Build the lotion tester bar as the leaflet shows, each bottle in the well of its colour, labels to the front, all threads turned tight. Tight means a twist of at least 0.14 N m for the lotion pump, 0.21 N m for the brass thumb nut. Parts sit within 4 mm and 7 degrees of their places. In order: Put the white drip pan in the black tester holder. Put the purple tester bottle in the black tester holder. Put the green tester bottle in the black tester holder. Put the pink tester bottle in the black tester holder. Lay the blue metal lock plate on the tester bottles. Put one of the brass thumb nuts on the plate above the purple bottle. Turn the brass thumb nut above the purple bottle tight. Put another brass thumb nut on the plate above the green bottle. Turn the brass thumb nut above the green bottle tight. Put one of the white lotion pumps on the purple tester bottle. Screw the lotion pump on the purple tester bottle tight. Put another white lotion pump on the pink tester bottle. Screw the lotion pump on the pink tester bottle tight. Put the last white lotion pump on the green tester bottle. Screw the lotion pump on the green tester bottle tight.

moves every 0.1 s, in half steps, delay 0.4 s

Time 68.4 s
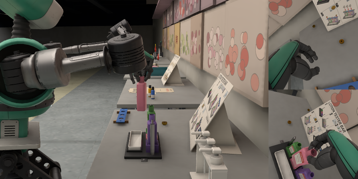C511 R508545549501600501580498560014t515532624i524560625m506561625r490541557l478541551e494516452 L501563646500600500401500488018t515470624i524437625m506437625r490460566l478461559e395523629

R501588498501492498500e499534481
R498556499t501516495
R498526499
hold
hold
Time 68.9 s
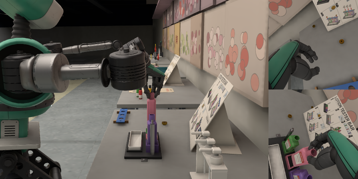C511 R516564545501600501574498568014t515532624i524560625m506561625r490543556l478542551e495526443 L501563646500600500401500488018t515470624i524437625m506437625r490460566l478461559e395523629

hold
hold
R499512502499496502500
R499526502
R499542502499496502500
R500544500t501512496i499495498m499493497
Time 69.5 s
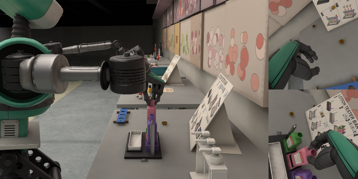C511 R516569545502600501573498569014t515531624i524560625m506560625r490543556l478542551e495528442 L501563646500600500401500488018t515470624i524437625m506437625r490460566l478461559e395523629

R500538500t500504499i500498500m500498499
R500526500t500499500i500501500m500501500
Rt500499500i500501500
R498504499t500498500i500502500m500502500
Rt500498500i500503500m500502500
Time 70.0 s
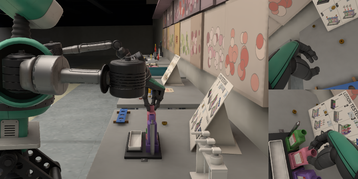C511 R516576545501600501571499570014t515531624i524560625m506561625r490543556l478542551e495532442 L501563646500600500401500488018t515470624i524437625m506437625r490460566l478461559e395523629

Rt500495500i500506500m500507500r500499501l500499501
Rt500494500i500507500m500508499r500499502l501497503
Rt500496500i500506500r500498506l500499504
Rm500503500r500499504l500499503
R500486500r500499507l501500505 L491514504500502500500t500506500i500494500m500493500
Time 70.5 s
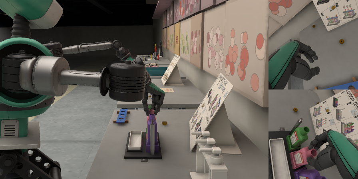C511 R516580545501600501571499570021t515528624i524563625m506564626r490543556l478542551e495534442 L501563646500600500401500488018t515470624i524437625m506437625r490460566l478461559e395523629

R500462500l501499504 L474540511500504500500t500512500i500488500m500487500
R506446485500502500500r500499503l501500504 L453572519500508500500t500516500i500484500m500483500
R514448458500504500500r500500501l500500502e495474460 L437596527500510500500t500514500i500487500m500487500
R528458424500506500500r500500501e487478429 L429612529501512498500
R538466395500508500500e477484410 L430618527501514498500
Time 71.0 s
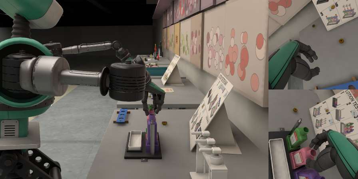C511 R516579545501600501571499570033t515523624i524570625m506571625r490541562l478539555e495533442 L501563646500600500401500489020t515471624i524436625m506436625r490460566l478461559e395523629

R545470378500512500500e467492402 L440610522500512500500t500501500
R547474373499512502500e460492403 L459588516502510501500
R547480373499512502500e455494409 L475558509
R546482375499512502500e451496416 L489528503
R546480375499512502500
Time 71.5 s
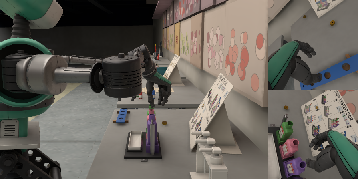C511 R522567528501600501574498567033t515523624i524570625m506571625r490540566l479539559e492528430 L484591653500600500400500499056t515489624i524418625m506418625r490460566l478461559e382529629

R547484373499514502500
R547488373497512501500
R545494377497512501500
R539500392500510500500
R532510417500508500500
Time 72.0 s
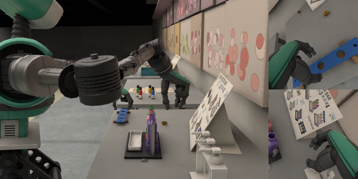C511 R532562500501600501581499559033t515523624i524570625m506571625r490540566l479539559e480527407 L480601655500600501400500503056t515489624i524418625m506418625r490460566l478461559e380531629

R519510449
R508506477
hold
hold
hold
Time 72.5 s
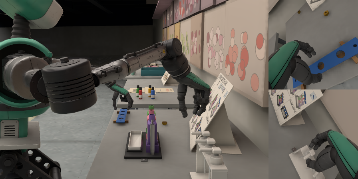C511 R543562470500600501586499551033t515523624i524570625m506571625r490540566l479539559e468528394 L480601654500600501400500503056t515489624i524418625m506418625r490460566l478461559e380531629

R500500500 L500500500
hold
hold
L501500498
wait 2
L500500500
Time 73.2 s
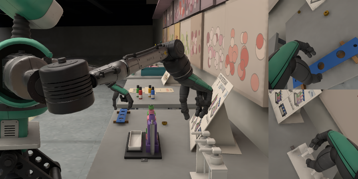C511 R544562468500600500586499551033t515523624i524570625m506571625r490540566l479539559e467528393 L480601655500600501400500502056t515489624i524418625m506418625r490460566l478461559e380531629

L500504500
L499524502498502499500
L499542502t500497500i500503500m500502500
L499546502t500496500i500502500m500501500
L500536500t500492500i500503500m500503500r500500497l501499498
L498520499t500499500i500500501m500500501r500500501l501500500
Lt500496500i500503500m500502500r500500499
Lt500502500i500501500m500501500r500500501
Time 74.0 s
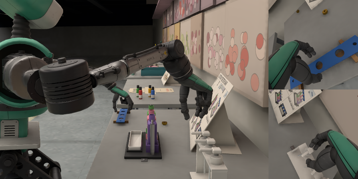C511 R544562468500600501586499551033t515523624i524570625m506571625r490540566l479539559e467528393 L480604655500600500400500503056t515489624i524418625m506418625r490460566l478461559e382532629

Lt500498500i500503500m500503500l500500501
Lt500496500i500505500m500505500r500500501
hold
Lt500501500i500501500m500505500
L500500500t500497500i500502500m500501500r500500499l500500499
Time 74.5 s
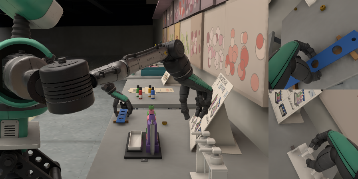C511 R544562468500600500586499551033t515523624i524570625m506571625r490540566l479539559e467528393 L480610655500600500400500503046t515483624i524422625m506421625r490460565l479461559e383533629

Lt500493499i500503499m500501499r500500497l500500498
Lt501492499l501500497
Lt501492499i500504500m500503500r500500497
Li499505500m500503500r500500497l501499497
Lr500500497
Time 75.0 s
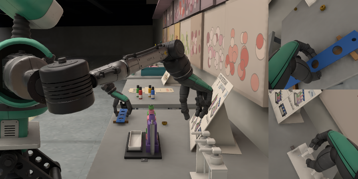C511 R544562468500600500586499551033t515523624i524570625m506571625r490540566l479539559e467528393 L480610655500600500400500503042t515483625i524425626m506426625r490460566l479461559e383533629

Lr500500497l500500498
Lr500499497l500500498
L500490500
L500476500
L500462500r499499499l500499499
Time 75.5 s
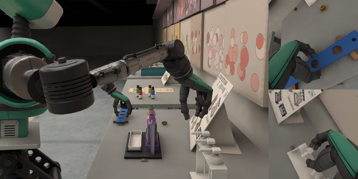C511 R544562468500600500586499551033t515523624i524570625m506571625r490540566l479539559e467528393 L480610655500600500400500503041t515481624i524425626m507425625r490460561l479460555e383533629

L500458500
L500464500
hold
hold
hold
